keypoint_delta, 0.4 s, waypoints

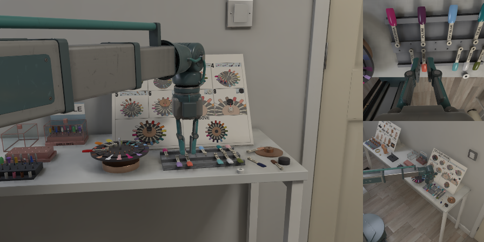R 11 276 794, 0 100 0, 99 0 13, 14. Base. Camera 323, 0 25 97, 100 1 0

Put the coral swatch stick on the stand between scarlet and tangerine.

R500520500500499500500499500
